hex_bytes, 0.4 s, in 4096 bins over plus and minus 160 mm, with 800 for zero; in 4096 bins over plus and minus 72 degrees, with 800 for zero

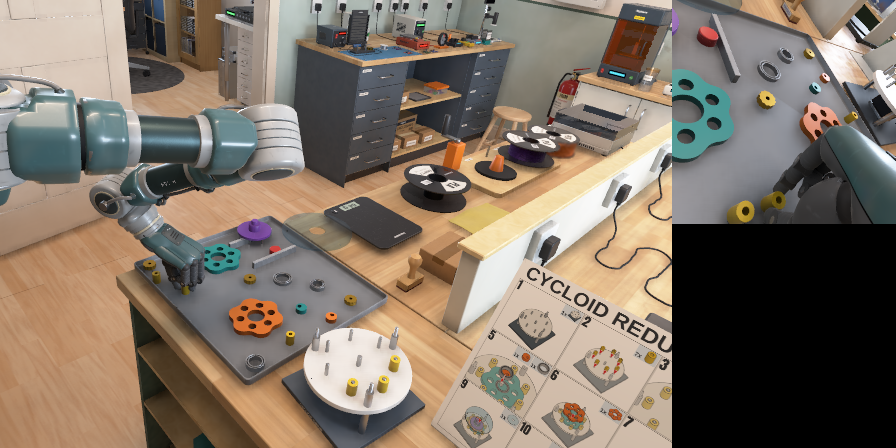R -224 632 782, 1 100 0, 100 -1 -7, 4, tips 15 32 125, 16 59 127, 6 44 74, -10 40 66, -21 39 60. Base. Camera 659, 6 51 86, 99 -12 0

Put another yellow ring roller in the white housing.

7F18197A8800800800FFB8168A87C481B7767BF80D8007D88017F67E17FC8007D7800800800
